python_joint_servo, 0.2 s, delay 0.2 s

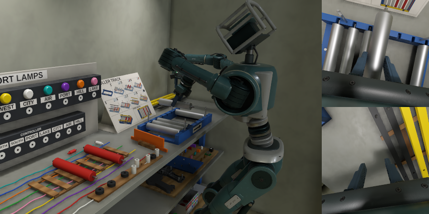R joints 107 54 -116 45 -75 89 -76, 528 -550 971, 0 0 -100, 90 -43 0, 44. L joints 112 -3 -103 101 -97 75 98, 403 -106 967, 43 -6 -90, -15 -99 -1, 37. Torso joints 355. Base. Camera -70 1342 1365, 35 -90 -27, -93 -37 4
right.servo_j([1.872, 0.950, -2.023, 0.789, -1.306, 1.554, -1.329])
right.gripper.move(0.044)
left.servo_j([1.948, -0.052, -1.806, 1.769, -1.699, 1.302, 1.709])
left.gripper.move(0.037)
torso.move(0.355)
base.move(0.000, 0.000, 0.000)

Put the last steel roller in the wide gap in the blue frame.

right.servo_j([1.873, 0.950, -2.023, 0.790, -1.306, 1.555, -1.328])
left.servo_j([1.879, -0.302, -1.829, 1.557, -1.722, 1.293, 1.759])
left.gripper.move(0.024)
